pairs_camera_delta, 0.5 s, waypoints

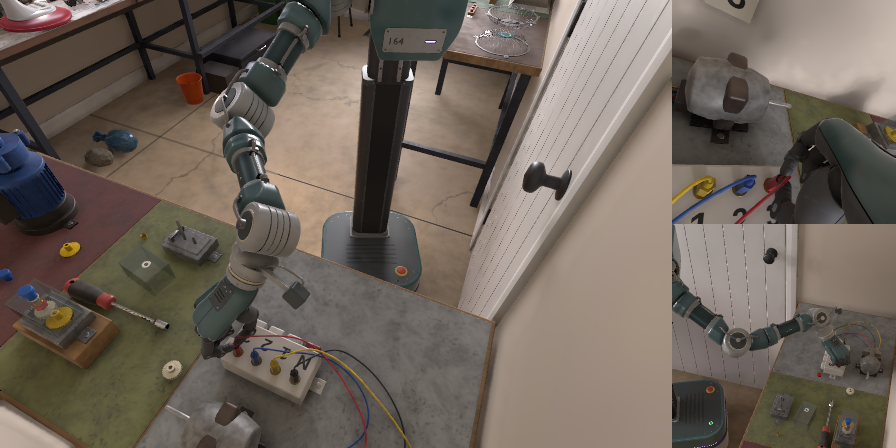R -167 201 621, 2 71 70, -80 43 -41, 0, tips 17 36 106, 19 54 108, 6 44 63, -10 42 57, -22 42 51. Base. Camera 655, 2 -67 -74

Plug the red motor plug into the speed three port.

position x=-5 y=-14 z=+0 rotation rx=-0.7 ry=+0.4 rz=-0.5 grip=+13 thumb thumb_x=+0 thumb_y=-10 thumb_z=+2 index index_x=-2 index_y=+13 index_z=+0 middle middle_x=+0 middle_y=-1 middle_z=+11 ring ring_x=+0 ring_y=-1 ring_z=+6 little little_x=+1 little_y=-2 little_z=+7 | base forward=+0 left=+0 turn_left=+0.0
